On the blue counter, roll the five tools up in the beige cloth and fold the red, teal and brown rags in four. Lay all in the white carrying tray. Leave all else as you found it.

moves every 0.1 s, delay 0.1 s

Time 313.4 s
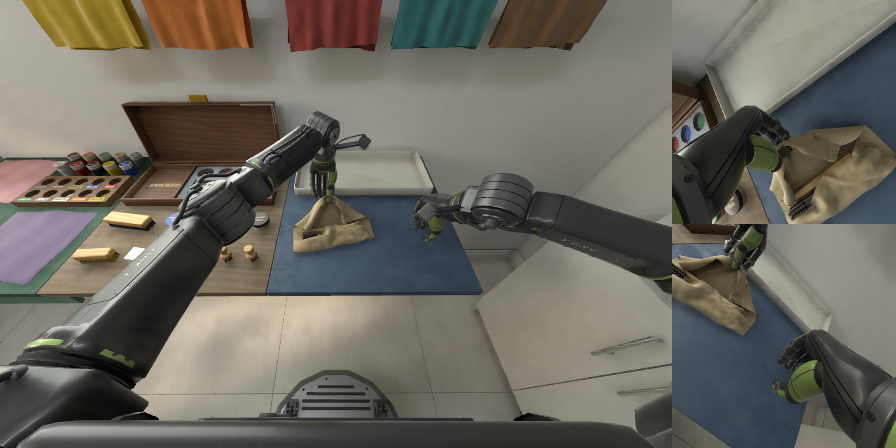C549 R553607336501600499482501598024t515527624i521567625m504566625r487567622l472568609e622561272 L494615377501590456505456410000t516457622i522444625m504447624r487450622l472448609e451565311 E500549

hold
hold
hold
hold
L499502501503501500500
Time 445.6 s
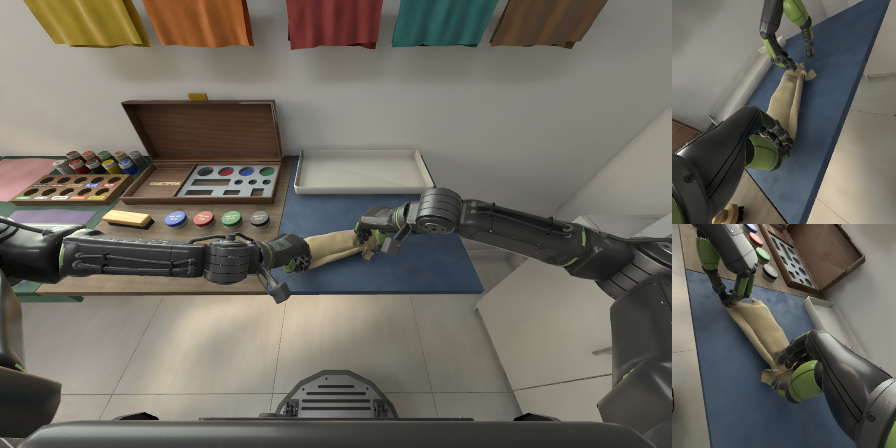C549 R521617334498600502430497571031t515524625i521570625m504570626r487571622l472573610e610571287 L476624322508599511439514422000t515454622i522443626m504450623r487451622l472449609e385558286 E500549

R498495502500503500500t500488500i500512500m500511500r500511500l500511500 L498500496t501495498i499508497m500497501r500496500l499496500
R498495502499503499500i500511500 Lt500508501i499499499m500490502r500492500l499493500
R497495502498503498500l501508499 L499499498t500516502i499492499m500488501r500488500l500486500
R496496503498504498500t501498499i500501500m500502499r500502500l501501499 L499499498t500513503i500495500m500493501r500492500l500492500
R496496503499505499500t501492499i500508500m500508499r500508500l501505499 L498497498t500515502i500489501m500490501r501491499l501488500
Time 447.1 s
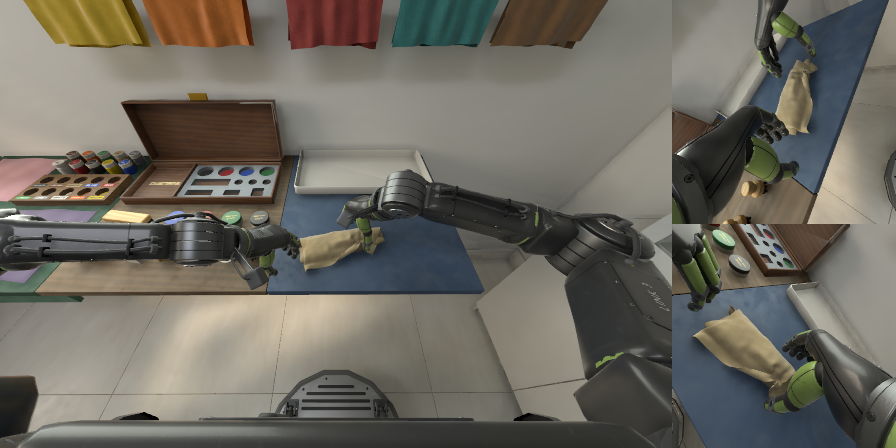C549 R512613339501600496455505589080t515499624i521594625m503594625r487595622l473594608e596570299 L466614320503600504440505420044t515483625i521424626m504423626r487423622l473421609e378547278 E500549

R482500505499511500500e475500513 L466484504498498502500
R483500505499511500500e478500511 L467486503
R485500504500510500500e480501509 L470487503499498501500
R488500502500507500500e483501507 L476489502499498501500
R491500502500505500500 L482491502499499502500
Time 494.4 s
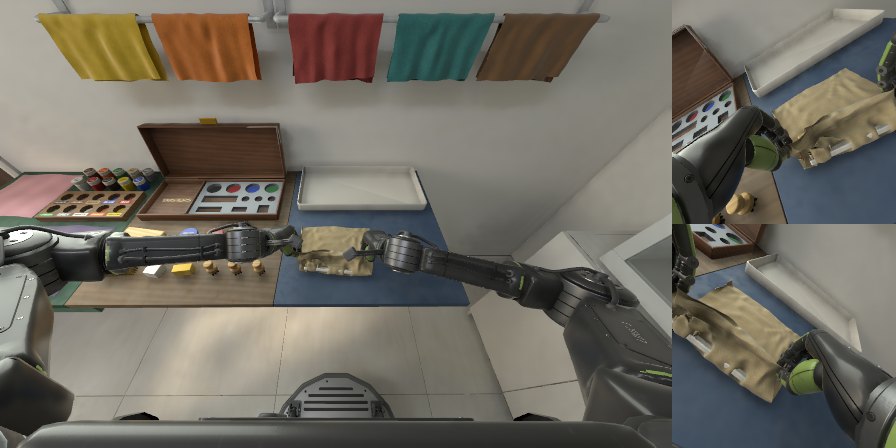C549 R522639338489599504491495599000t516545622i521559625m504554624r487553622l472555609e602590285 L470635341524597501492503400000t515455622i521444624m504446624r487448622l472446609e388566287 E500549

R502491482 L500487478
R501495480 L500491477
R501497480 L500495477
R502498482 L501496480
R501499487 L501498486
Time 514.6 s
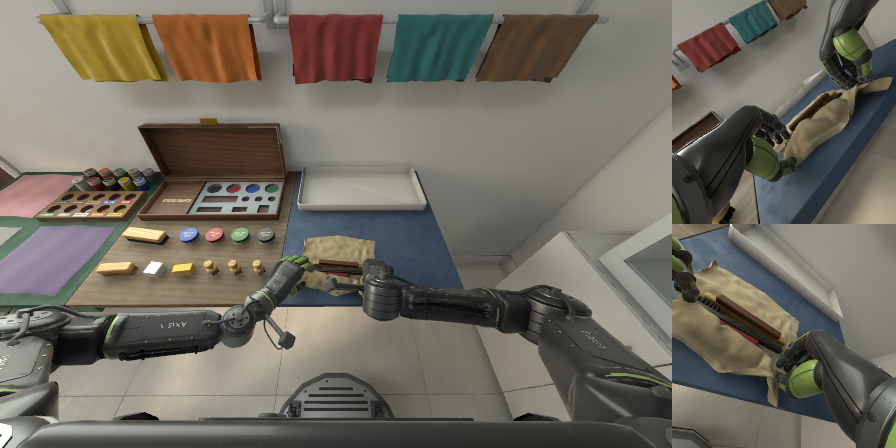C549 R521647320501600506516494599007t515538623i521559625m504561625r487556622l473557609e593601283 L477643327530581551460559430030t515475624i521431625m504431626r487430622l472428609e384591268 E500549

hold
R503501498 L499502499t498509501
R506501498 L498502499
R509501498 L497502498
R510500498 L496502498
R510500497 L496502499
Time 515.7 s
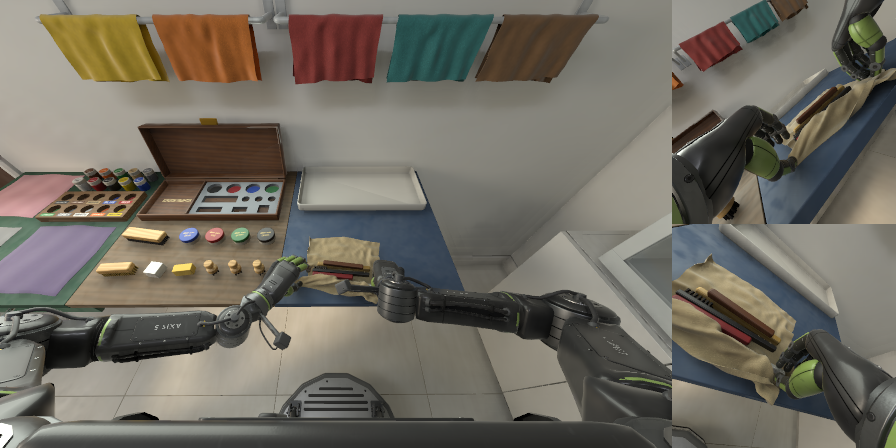C549 R528646319501600506516494599006t515538623i521559624m504561625r487556622l473557609e600599279 L475643327530581551460559430030t516475624i521431625m504431626r487430622l472428609e383589267 E500549

Lt497510501
Rt500502500
hold
Lt496510501
Rm500498499
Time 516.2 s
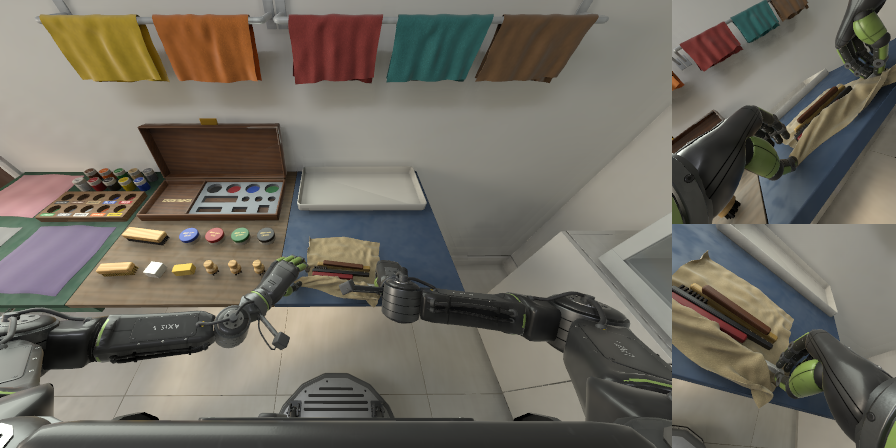C549 R530646319501600506516494599006t515538623i521558624m504560625r487556622l473557609e601598278 L474643327530581551460559430030t516475625i521431625m504431626r487430622l472428609e382589266 E500549

Rr500499500
Ri500498500 Lt495510500
hold
Rt500503499m500498500
Lt496510501
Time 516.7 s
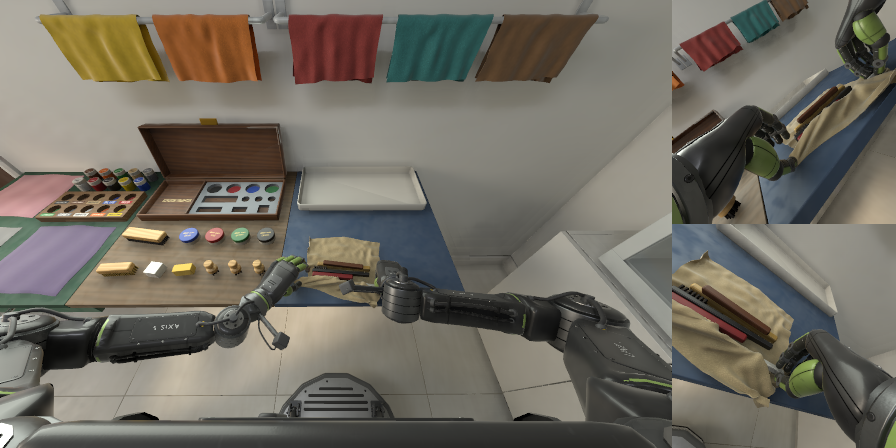C549 R530646319501600506516494599006t515538623i521558625m504560625r487555622l473557609e601598278 L474643327530581551460559430030t515476624i521431625m504431626r487430622l472428609e382589266 E500549

hold
hold
hold
hold
hold
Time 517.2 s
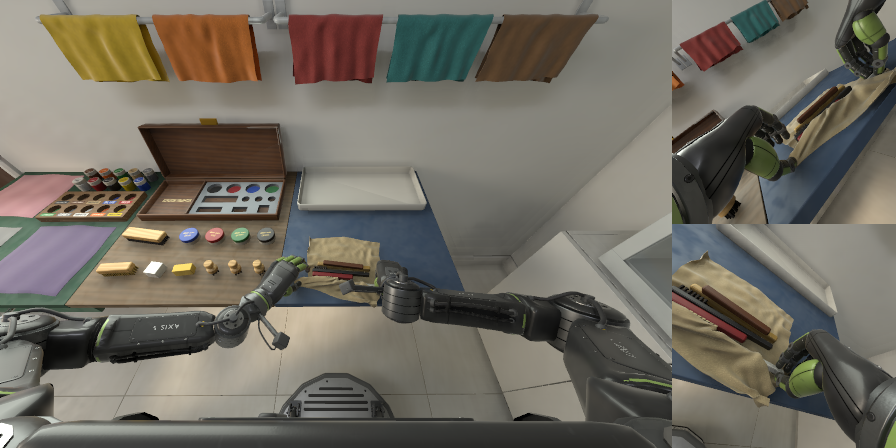C549 R530646319501600506516494599005t515539623i521558625m504560625r487555622l473557609e601598278 L474643327530581551460559430030t515476624i521431625m504431626r487430622l472428609e382589266 E500549

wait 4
Lt497510501
hold
R501500499
R502500499e502497501
R504500499t500503499m500498499l500499500e504496500 L498503500
R507500499e506496498
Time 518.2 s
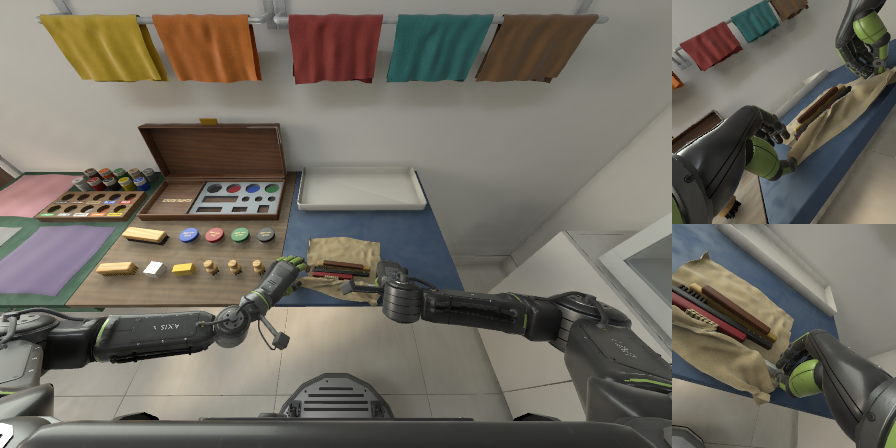C549 R530646319501600506516494599005t515539623i521558625m504560625r487555622l473557609e602598279 L474643327530581551460559430030t515476624i521431625m504431626r487430622l472428609e382589266 E500549

R510500499 L497502500
R511499499
R511499499 L497502500
R510499499 L497503499
R509499499t500502500i499498500 L497503499t496509500
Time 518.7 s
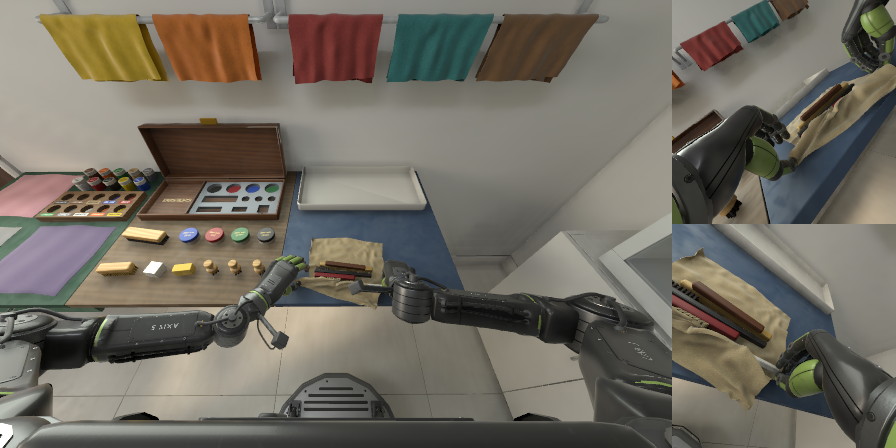C549 R535646319501600506516494599003t515540623i521557625m504558625r487555622l472556609e606595276 L474643327530581551460559430031t515476625i521431625m504431626r487430622l472428609e382589266 E500549

R507499500t500502500m500499500r500499500
R506499500t500499502i500498501m500497501r500495500l500494500 L498503499
Ri500497501m500497501r500496500l500496500
Rt500500501i500496500m500496500r500498500
R500499499t500503501i500496500m500495500 Lt498508501
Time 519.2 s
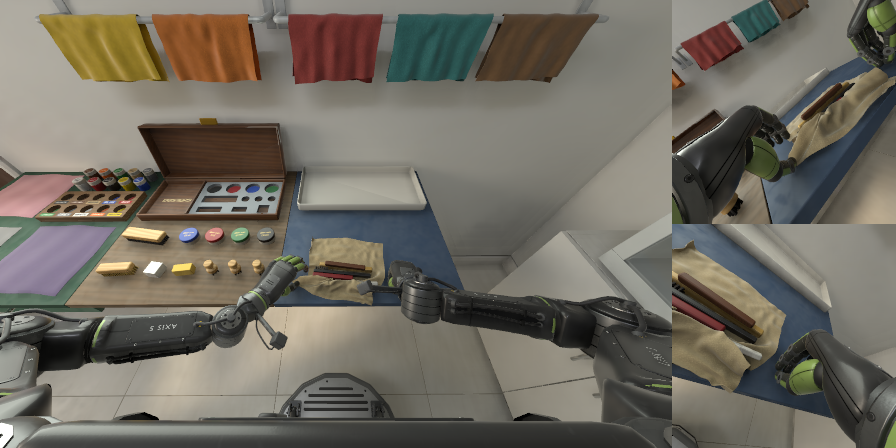C549 R539646319501600505516494599000t515541624i521555626m504556625r487551622l472552610e609593274 L473643327530581551460559430030t514476624i521431625m504431626r487430622l472428609e381589266 E500549

Rt500506498i500496498m500498499l500501500
Rt501515495i500491497m500496499
Rt502517493i499490496m500496498
Rt501506498i499494499m500498500 L500499499500500500500t498508501
Rt501502499i499496499m500500499
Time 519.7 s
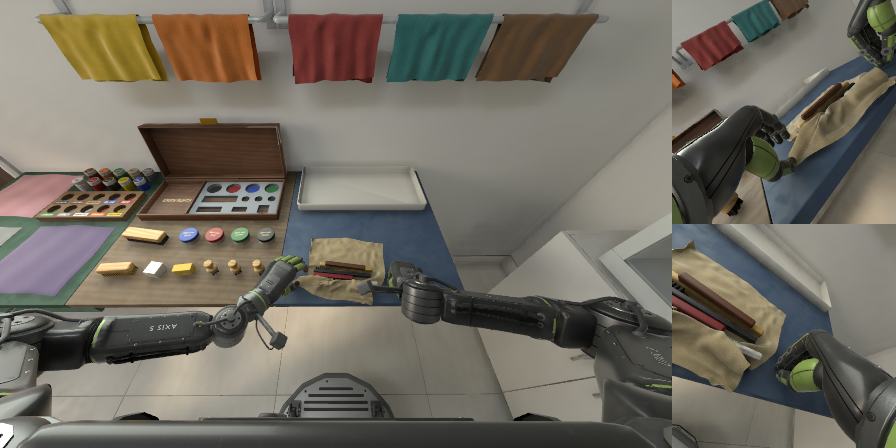C549 R539646318501600506516494599000t515545624i521552626m504551625r487551622l472553610e609593274 L473643327530581551460559430030t514476624i521431625m504431626r487430622l472428609e381589266 E500549

Rm500500499 Lt499507501
Rt501503499i500497499m500499500 Lt499505501
hold
R499498500500499500500t501504499i501502501m500500501r500501500l500501500 Lt500504501
R498496501500498500500t501498499i501505500m500505500r500505500l500505500
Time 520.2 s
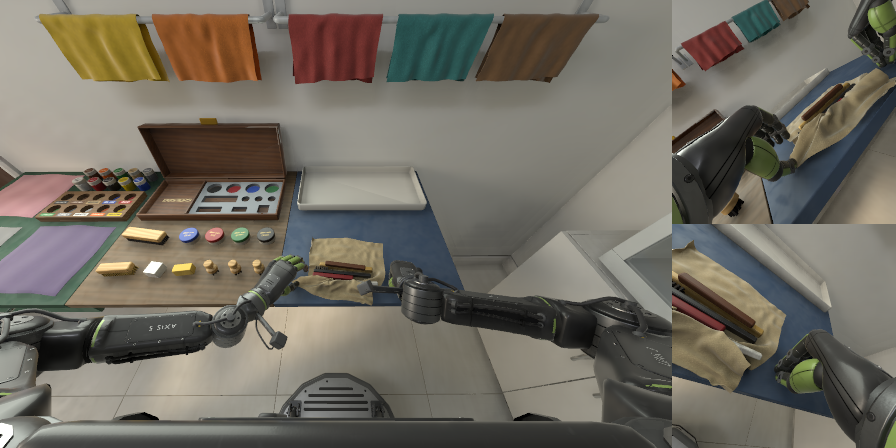C549 R539646318501600505516494599000t514541624i521550626m504551625r487551622l472553610e609593274 L473643327530581551460559430032t514478625i521431625m504431626r487430622l472428609e381588266 E500549

R496493502499497500500t501491500i501511501m500511501r500510500l500507500 Lt500504500
R494492503499496500500t500488500i500511500m500511500r500511500l500510500 Lt500504500
R493492503499495500500t500491500i500512500l500508500 Lt500503500
R492493503499495500500i500505499m500503500 Lt500503500
R491496503499495500500t501499500i499501499
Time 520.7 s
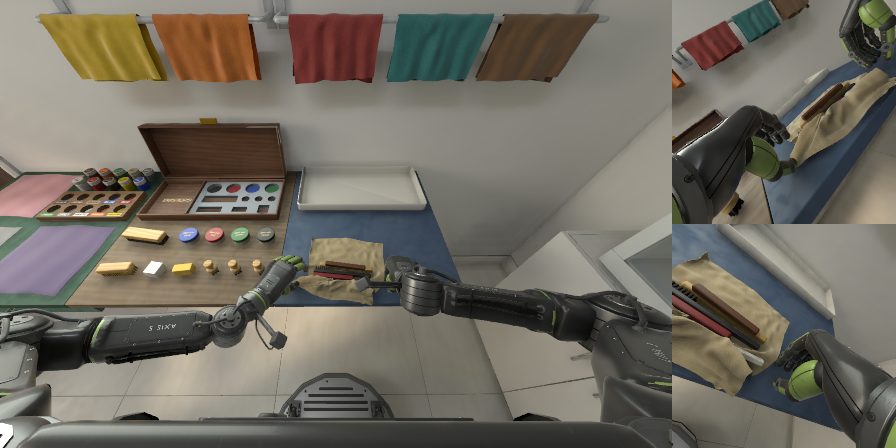C549 R536643320500600504509496600018t514530624i522564626m504563625r487563622l472564610e609592276 L473643327530581551460559430032t514477625i521431625m504431626r487430622l472428609e381588265 E500549

R488498504500494500500 Lt500502500
R486500504500495500500
R487502503500496500500 Lt501502501
R490504501500497500500 Lt501502501
R494506500 Lt501502501
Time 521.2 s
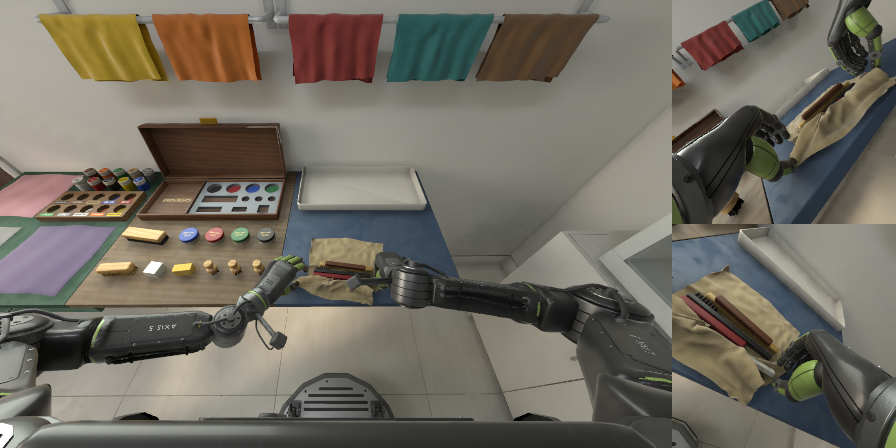C549 R529643322500600503500497600018t515530624i521563625m504563625r487563622l472565609e605593279 L473643327530581551460559430031t515477624i521431625m504431626r487430622l472428609e381588265 E500549

R497507499 Lt501502500
R499507499
R499506499 Lt500502500
R497503499
R495501499
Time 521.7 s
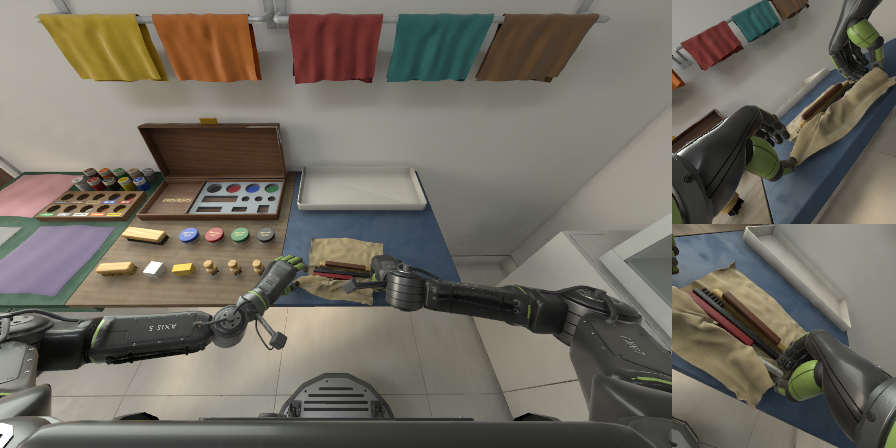C549 R528647322500600503499497600018t515530624i521563625m504563625r487564622l472565609e603595279 L473643327530581551460559430030t515476624i521431625m504431626r487430622l472428609e381588265 E500549

R494500499 Lt500501500
R494500500
R496500500
R497499499
Re499498503
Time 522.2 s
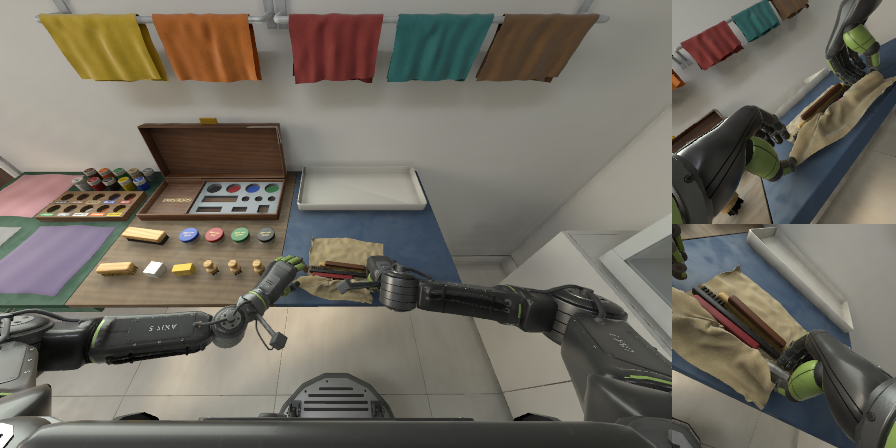C549 R525647322500600503499497600018t515530624i521563625m504563625r487564622l472565609e601596281 L473643327530581551460559430030t515476624i521431625m504431626r487430622l472428609e382588265 E500549

hold
hold
Rt500504500i500498500m500499500r500494500l500494500
R501500500t501517495i500491497m500495498 Lt501501501
Rt503528489i500485495m500491497
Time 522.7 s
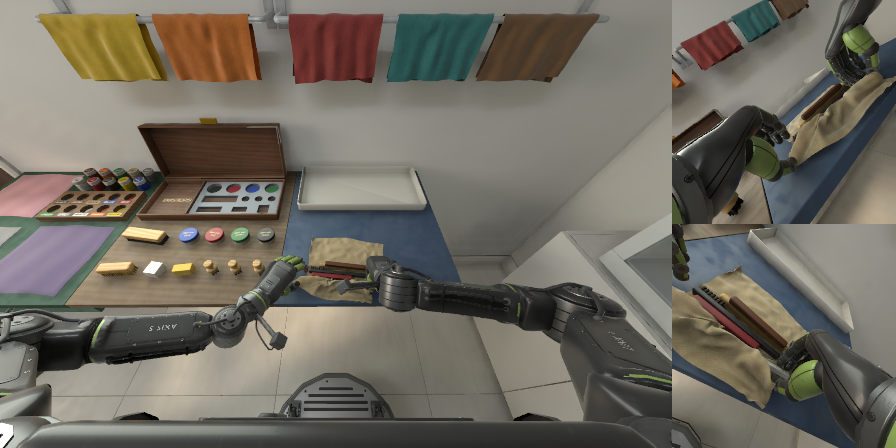C549 R525647322500600503499497600016t515532624i521562625m504563625r487560622l472562610e600596281 L473643327530581551460559430030t515476624i521431625m504431626r487430622l472428609e381588265 E500549

Rt504532485i499482493m501490496r500497500l500498500
Rt504530486
Rt504528487i499483494l500499500
R500499500t504530486i500482493m500489496 Lt500502500
Ri500481493r500499500l501498500
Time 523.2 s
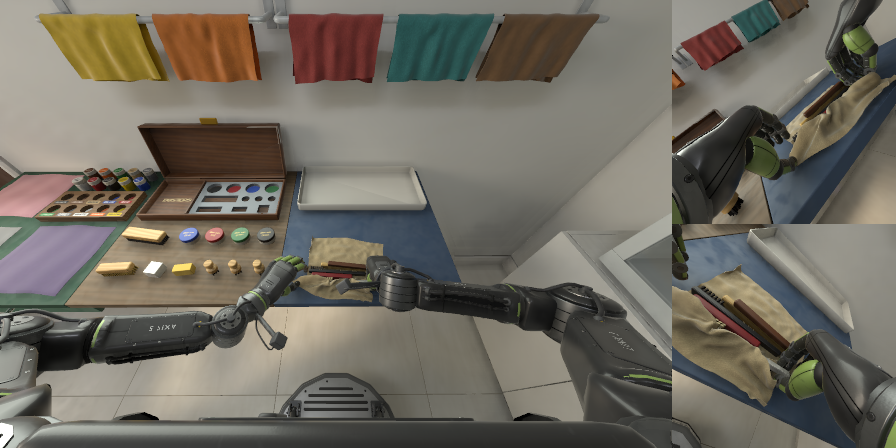C549 R525648323500600503499497600011t516536623i520562625m505562625r487556622l472559610e600596281 L473643327530581551460559430030t515475625i521431625m504431626r487430622l472428609e381588265 E500549

hold
Lt500502500
hold
hold
Rt504531485i499480492m501488495r500499500
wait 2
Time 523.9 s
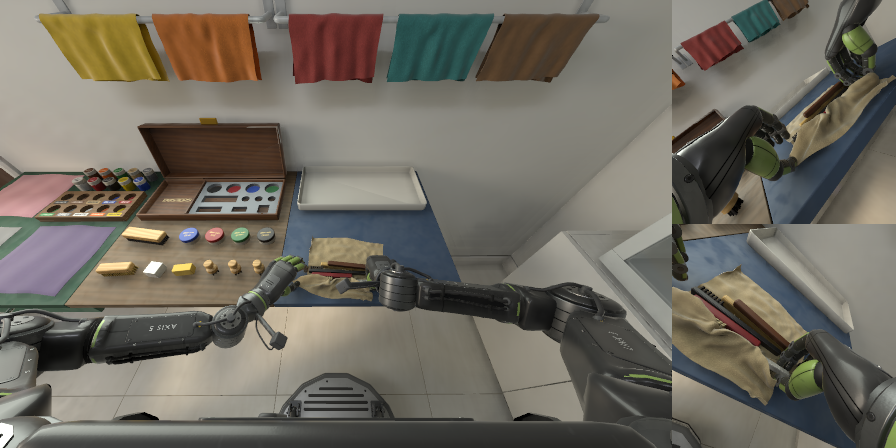C549 R525647323500600503499497600011t516536623i521562625m504562626r487555622l473557610e600596281 L473643327530581551460559430030t515476624i521431625m504431626r487430622l472428609e381588265 E500549

Lt499502500
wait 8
R501498499
R502497499
R503497500
R504497499
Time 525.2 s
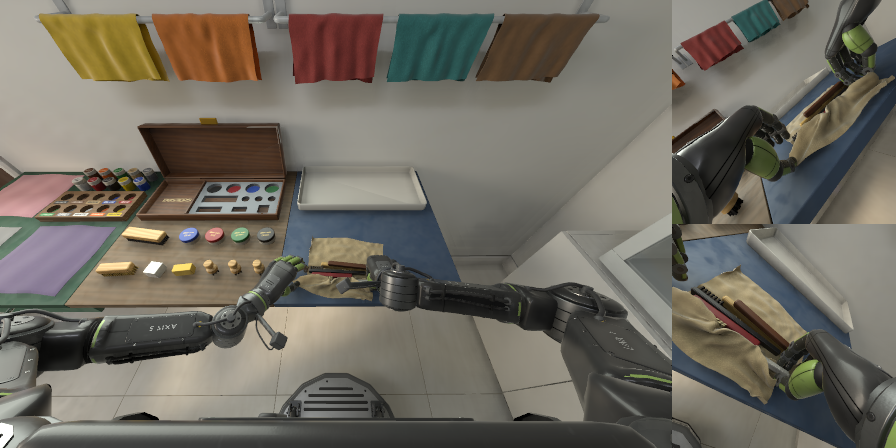C549 R525647323500600503499497600011t516536623i520562625m505562626r487554622l473557610e601596281 L473643327530581551460559430030t515476624i521431625m504431626r487430622l472428609e382588265 E500549

R505497499
R505498499
R506499499
R507499499
R507499499
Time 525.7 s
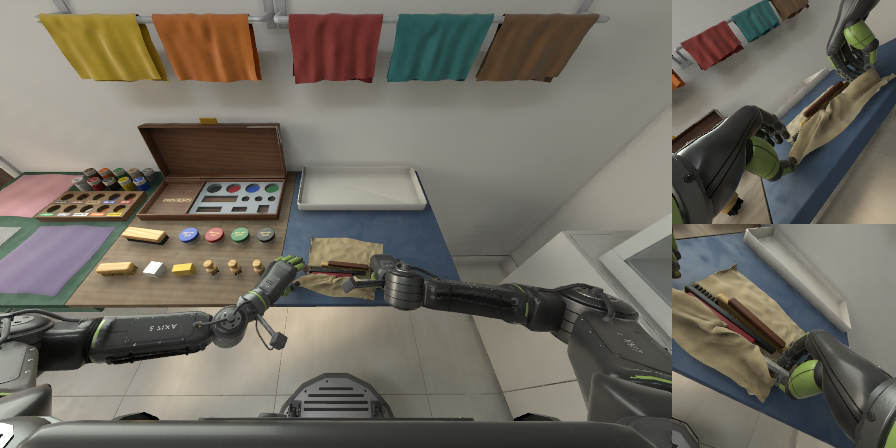C549 R527646323500600503499497600011t516536623i520562625m505562626r487554622l473557610e603595280 L473643327530581551460559430030t515476624i521431625m504431626r487430622l472428609e382588265 E500549

R508499499
R508499499
R507499500
R505499500
R504499499
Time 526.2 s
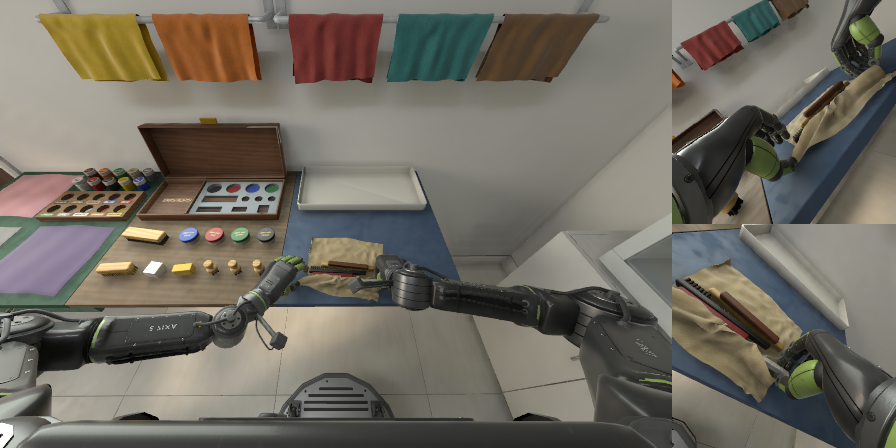C549 R531646323500600503499497600011t517536623i520562625m505562626r487554622l473557610e606593278 L473643327530581551460559430030t515476624i521431625m504431626r487430622l472428609e381588265 E500549

hold
R501499499
hold
hold
L502497495500502500500t500501501
